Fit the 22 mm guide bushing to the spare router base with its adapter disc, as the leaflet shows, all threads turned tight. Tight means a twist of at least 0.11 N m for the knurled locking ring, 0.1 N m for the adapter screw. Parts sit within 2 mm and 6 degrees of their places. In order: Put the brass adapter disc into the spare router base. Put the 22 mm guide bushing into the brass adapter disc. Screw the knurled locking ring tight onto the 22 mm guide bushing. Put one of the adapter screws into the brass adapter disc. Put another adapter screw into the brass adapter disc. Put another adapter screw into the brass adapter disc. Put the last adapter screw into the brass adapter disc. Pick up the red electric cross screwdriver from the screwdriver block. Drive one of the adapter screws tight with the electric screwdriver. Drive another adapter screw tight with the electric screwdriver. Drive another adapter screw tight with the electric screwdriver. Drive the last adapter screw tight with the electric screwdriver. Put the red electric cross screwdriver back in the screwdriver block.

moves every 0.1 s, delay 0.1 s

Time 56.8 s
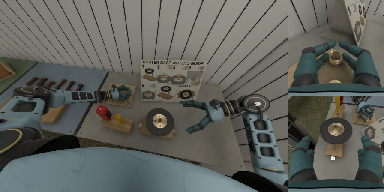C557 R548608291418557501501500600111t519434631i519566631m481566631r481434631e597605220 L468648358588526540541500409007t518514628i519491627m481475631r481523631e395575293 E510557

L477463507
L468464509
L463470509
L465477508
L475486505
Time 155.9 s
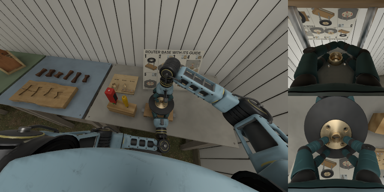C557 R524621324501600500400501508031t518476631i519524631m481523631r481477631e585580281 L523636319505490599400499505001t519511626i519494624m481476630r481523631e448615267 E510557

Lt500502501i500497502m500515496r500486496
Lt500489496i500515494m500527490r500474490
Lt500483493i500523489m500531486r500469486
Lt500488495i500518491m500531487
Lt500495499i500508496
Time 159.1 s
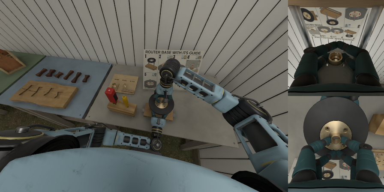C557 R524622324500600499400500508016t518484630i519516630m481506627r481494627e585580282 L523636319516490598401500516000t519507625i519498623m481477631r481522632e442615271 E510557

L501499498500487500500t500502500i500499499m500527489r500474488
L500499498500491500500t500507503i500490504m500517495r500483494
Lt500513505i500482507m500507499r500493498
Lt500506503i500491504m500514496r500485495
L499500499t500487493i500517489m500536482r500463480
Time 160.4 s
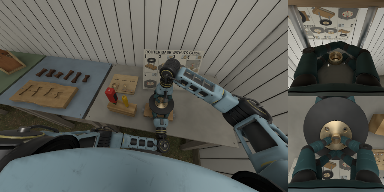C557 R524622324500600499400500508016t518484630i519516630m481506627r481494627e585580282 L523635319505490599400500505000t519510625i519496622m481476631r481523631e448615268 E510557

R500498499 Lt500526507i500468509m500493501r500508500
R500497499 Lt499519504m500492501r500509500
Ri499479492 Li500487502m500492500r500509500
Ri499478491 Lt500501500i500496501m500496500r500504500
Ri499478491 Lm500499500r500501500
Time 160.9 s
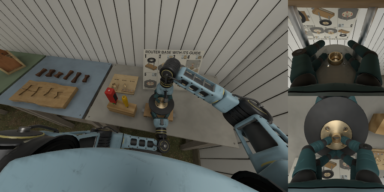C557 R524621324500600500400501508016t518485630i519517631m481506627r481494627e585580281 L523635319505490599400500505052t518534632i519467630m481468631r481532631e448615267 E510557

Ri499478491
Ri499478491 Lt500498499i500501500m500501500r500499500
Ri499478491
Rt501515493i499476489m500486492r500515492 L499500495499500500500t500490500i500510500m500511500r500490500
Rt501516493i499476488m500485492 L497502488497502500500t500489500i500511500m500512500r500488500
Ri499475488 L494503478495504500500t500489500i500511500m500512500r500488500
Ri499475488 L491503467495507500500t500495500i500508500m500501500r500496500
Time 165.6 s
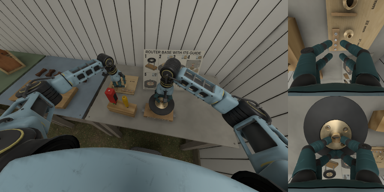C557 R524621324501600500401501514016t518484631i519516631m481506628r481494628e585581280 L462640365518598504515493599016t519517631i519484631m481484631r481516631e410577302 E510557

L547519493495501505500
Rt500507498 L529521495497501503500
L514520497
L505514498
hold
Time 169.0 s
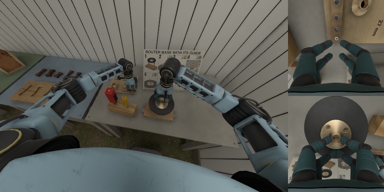C557 R524621324501600500400501504017t519484631i519517631m481507628r481494628e585581281 L477649364512599498517500599016t519517631i519484631m481484631r481516631e422581306 E510557

R500498498
R500497499
R500497499500499500500
R500497499500498500500
R500499499
R500500499
R500501499
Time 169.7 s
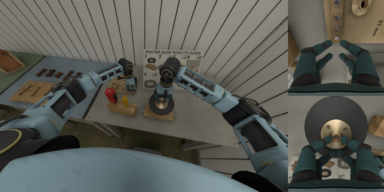C557 R524621324501600500400501503017t519484631i519517631m481507628r481494628e585580281 L477649364512599498517500599016t519517631i519484631m481484631r481516631e422581306 E510557

hold
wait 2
R500498498
R500497498
hold
R501497499
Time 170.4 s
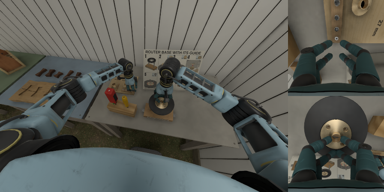C557 R524621324501600500400501503017t519484631i519517631m481507628r481494628e585580281 L477649364512599498517500599016t519517631i519484631m481484631r481516631e422581306 E510557

R501499499t500509497i501488496m500495498r500505498
R501500499t500510496i501485494m500493497r500507497
R500501498t500507497i501489496m500497499r500503499
Ri501489496
Ri501489496
Ri501489496
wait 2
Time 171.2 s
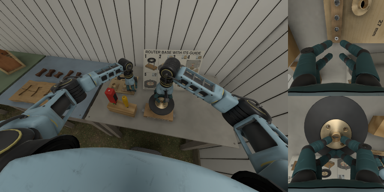C557 R524621324501600500400501503016t518484630i519517631m481506628r481494628e585580281 L477649364512599498517500599016t519517631i519484631m481484631r481516631e422581306 E510557

R500498499t500510497i501485495m500493497r500507497
R500497499t500511496i501483493m500490495r500510495
R501497499501502500500t500513495i501480491m500488494r500512494
R501498499501503500500t500508497i501488495m500496498r500504498
R501500499t500509497i501486494m500494497r500506497
Rt500507497i501488495m500496498r500504498
R500501499t500507498i501489496m500497499r500503499
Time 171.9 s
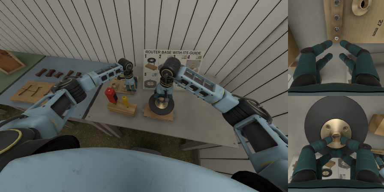C557 R524621324501600500400501505016t518485630i519517631m481506628r481494628e585580281 L477649364512599498517500599016t519517631i519484631m481484631r481516631e422581306 E510557

Ri501489496
Ri501489496
Ri501489496
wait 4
R501501499
hold
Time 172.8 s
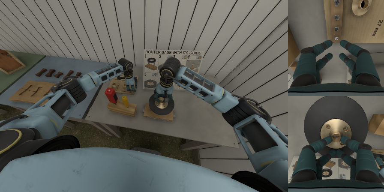C557 R524621325501600500400501505016t518485630i519517631m481507628r481494628e585580281 L477649364512599498517500599016t519517631i519484631m481484631r481516631e422581307 E510557

hold
Ri500488496m500495498r500505498
Rt500509496i500485494m500493496r500507496
Rt500511496i500483493m500490495r500510495
Rt500513495i500480492m500488494r500512494
Rt500515494i500477489m500485492r500515492
R500500498i500475488m500484491r500516491 L501505499
L501510499
Ri500476489r500515491 L501514498
L501514498500499501500
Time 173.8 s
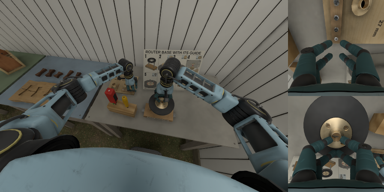C557 R524621324501600500400501505013t518486630i519515630m481505628r481495628e585580280 L477651364512599498517500599016t519517631i519484631m481484631r481516631e423581306 E510557

L501512498
L501509499
hold
L501502498
hold
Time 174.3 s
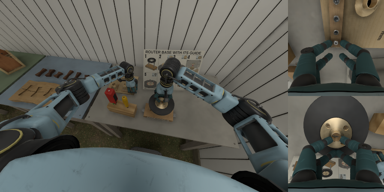C557 R524621324501600500400501505013t518486630i519515630m481505628r481495628e585580280 L477656364511599498516501599016t519517631i519484631m481484631r481516631e425583306 E510557

hold
hold
Li500499500m500504500r500495500
hold
Lm500504500r500495500
Lm500504500r500495500
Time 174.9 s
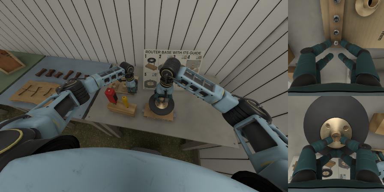C557 R524621324501600500400501505013t518486630i519515630m481505628r481495628e585580280 L478656364511599498516500599017t519517631i519483631m481487631r481512631e425583306 E510557

Lm500504500r500495500
Lm500504500r500495500
Lm500504500r500495500
Lm500504500
Lm500504500
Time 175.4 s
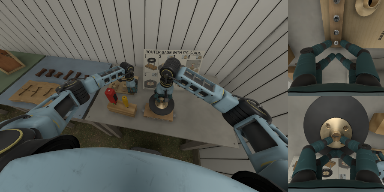C557 R524621324501600500400501505013t518486630i519515630m481505628r481495628e585580280 L478656364511599498516500599018t519517631i519483631m481492631r481506632e425583306 E510557

Lt500497499i500503499m500503498r500496498
Lt500496499i500505499m500504498r500495497
Lt500496499m500504498r500494497
hold
Lt500497499
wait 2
L500499498
hold
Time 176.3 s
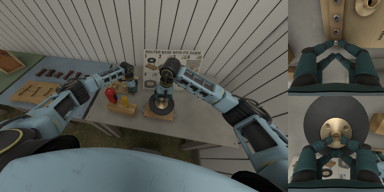C557 R524621325501600500400501505013t518486630i519516630m481505628r481495628e585580280 L478656364511599498516500599010t519513630i519487630m481493631r481505631e425583306 E510557

Ri499477489
Ri499477489 Lm500505498
Ri499477489
Ri499477489
Ri499477489 L500498498
Ri498477489
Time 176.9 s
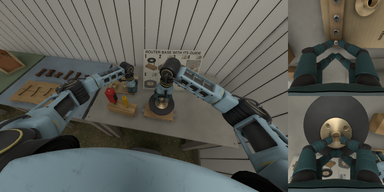C557 R524621324501600500400501505013t518486630i519516630m481505628r481495628e585580280 L478655364511599498516500599009t519512630i519487630m481493631r481505631e425583306 E510557

Ri498477489
Ri498477489
Ri498477489 L500498498
Ri498477489
Ri498477489 L500497498
Ri498477489 L500496498
Rt501514494i498477489
Ri498477489
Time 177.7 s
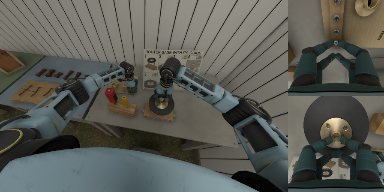C557 R524621324501600500400501505013t518486630i519516630m481505628r481495628e585580280 L477655363511599498516500599009t519512630i519487630m481493631r481505631e424582306 E510557

Ri498477489
Ri498477489
Ri498477489
Ri498477489
Ri498477489
Ri498477489
Ri498477489
Ri498477489 L501498498
Ri498477489
Ri498477489
Ri498477489
Ri498477489
Ri498477489
Ri498477489
Rt500511496i498482493m500488494r500512494
Rt500504499i499494498m500496498r500504498 L500498498
Rt500499500i500501500m500501500r500499500 L500497498
Rt500497500i500503500m500503500r500497500 L500495498
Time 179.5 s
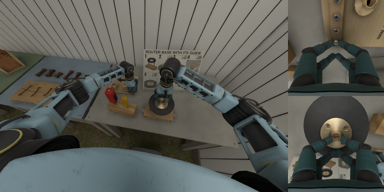C557 R524621324501600500400501505016t518485630i519517631m481507628r481494628e585580280 L478654363511599498516500599009t519512630i519487630m481493631r481505631e424582306 E510557

Rt500495500i500504500m500505500r500495500 L500494498
Rt500489500i500510500m500514502r500486502 L500492498
R500498499t500490500m500515502r500485502 L500490499
R500496499t500495500i500504500m500513502r500487502 L500487499
R500493499500498501500 L501483498
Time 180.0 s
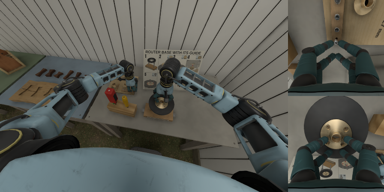C557 R524621324501600500400501505036t518474630i519527631m481521630r481479630e585580281 L478651364511599498516500599009t519512630i519487630m481493631r481505631e424581307 E510557

R500490499501486503500m500504501r500496501 L504479495500501500500
R501487499502472505500 L507476491500502500500
R502485498504460506500 L512473488500503500500
R503483498506453506500m500501500r500499500 L514472485500503500500
R504483497507451506500 L517472483500503500500
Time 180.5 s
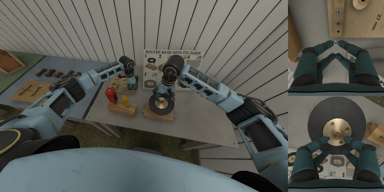C557 R524616324495600503405496470035t518474630i519526631m481525631r481476631e588578280 L481642361511599498519500598009t519512630i519487630m481493631r481505631e421579307 E510557

R504483497507449506500r500499500 L518472482500503500500
R506484495508449505500 L518472481500503500500
R508485495508448504500 L518473481500503500500
R510486493509448503500 L518473480499504500500
R511488492509447503500 L518473481
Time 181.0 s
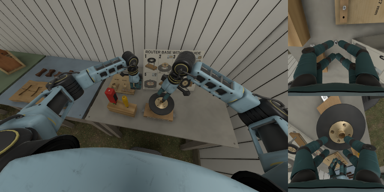C557 R526610323485599506446497416035t518474630i519526631m481525631r481475631e595574277 L487632354511599498523500597009t519512630i519487630m481493631r481505631e421576308 E510557

R513490492510448503500 L519473481499503500500
R514493491510448503500 L519474481500503500500
R515495491510448503500 L519474480500503500500
R516496491510448504500 L519474480500504500500
R516497491511448505500 L519476479
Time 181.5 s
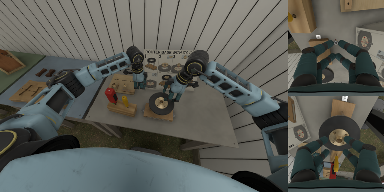C557 R531607320477597505513509401035t518474630i519526631m481525631r481475631e603572272 L495622347511599497527500596009t519512630i519487630m481493631r481505631e423574310 E510557

R516497491512448505500 L520478479500503499500
R516498490514448506500 L522480478500503499500
R516498490515449507500 L523482477500503500500
R516499490517450508500 L524485476499503500500
R516498491518451509500 L524488474499503500500
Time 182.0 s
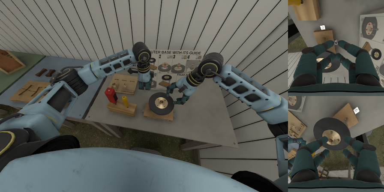C557 R537607317466594503571528435035t518474630i519526631m481525631r481475631e610571263 L503614339511599497531500595009t519512630i519487630m481493631r481505631e427572311 E510557

R516499490521451510500 L525491474499503500500
R515499490523452511500 L525493474500503500500
R515500490525454511500 L525496474500504500500
R516500490527456511500 L525497473
R516500490530457512500 L525499473500503499500
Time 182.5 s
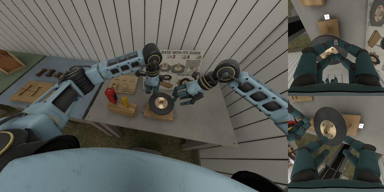C557 R543606314451587504587549501035t518474630i519526631m481525631r481475631e616571252 L513611329511599496535500594009t519512630i519487630m481493631r481505631e434572313 E510557

R516500490533459512500 L526500473500503499500
R516500490537462512500 L525502473500503499500
R515500490540464511500 L525504474500503500500
R514500490543467510500 L525506474500503500500
R512500491545470508500 L524509475500503500500
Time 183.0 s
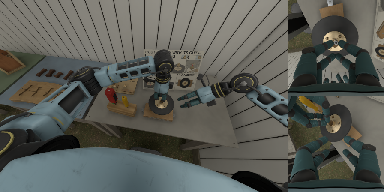C557 R549606310434574513562544565035t518474630i519526631m481525631r481475631e622567235 L523613319511599496538500592009t519512630i519487630m481493631r481505631e443573312 E510557

R509501493548472506500 L521511478500503499500
R507501494548476503500 L517512481500503500500
R504501497537483502500 L512511485500503500500
R502500498 L509509489500503500500
L504507493
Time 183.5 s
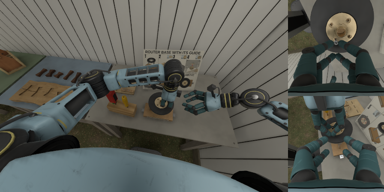C557 R552606309424558529536502593035t518474630i519526631m481525631r481475631e624558225 L530617312510599495542500591009t519512630i519487630m481493631r481505631e449575311 E510557

hold
L499501498500501499500
hold
L499499499
hold
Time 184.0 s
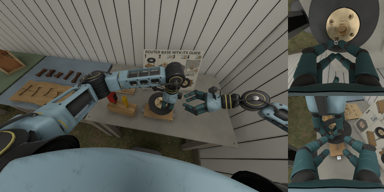C557 R552606309423557529535500593035t518474630i519526631m481525631r481475631e624558224 L531618311511599495544500590009t519512630i519487630m481493631r481505631e449576311 E510557

hold
hold
R498499499 L498500500
R497499499
L497500500
L498500500
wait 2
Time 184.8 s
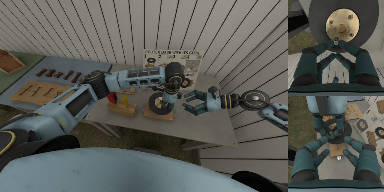C557 R551606309423557529535500593035t518474630i519526631m481525631r481475631e624558224 L531618312511599495544500590009t519512630i519487630m481493631r481505631e449576311 E510557

hold
L499502499
L499504499
L499505499
L499505499
L499504499500499500500
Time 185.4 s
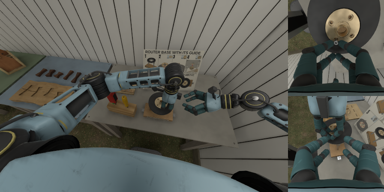C557 R551606309423557529535500593035t518474630i519526631m481525631r481475631e624558224 L531620312511599495544500590009t519512630i519487630m481493631r481505631e449576311 E510557

L499504499
hold
hold
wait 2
Lm500503498r500496498
Lt500501500i500499500m500499499r500502499
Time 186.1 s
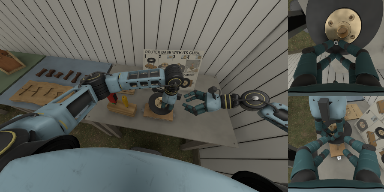C557 R551606309423557529535500593035t518474630i519526631m481525631r481475631e624558224 L531621312511599495543500590009t519512630i519487630m481493631r481505631e449577311 E510557

Lt500503501i500497501m500493500r500509500
Lt500504501m500492500r500510500
Li500497501m500493501
hold
hold
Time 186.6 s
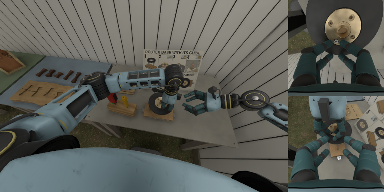C557 R551606309423557529535500593035t518474630i519526631m481525631r481475631e624558224 L531621312511599495543500590016t519516631i519484631m481484631r481515631e449577311 E510557

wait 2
L499499499
L499496499
L499493499
L496486502
L492478505500498500500
L482474514500496500500
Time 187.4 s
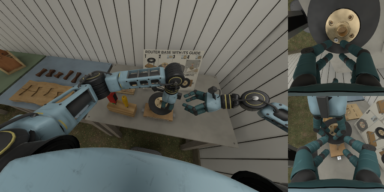C557 R551606309423557529535500593035t518474630i519526631m481525631r481475631e624558224 L530617312511599495543500591016t519516631i519484631m481484631r481516631e449575311 E510557

L468478526500495500500
L456485537500495500500
L447492544500495500500
L444497547500495500500
L443501547500495500500
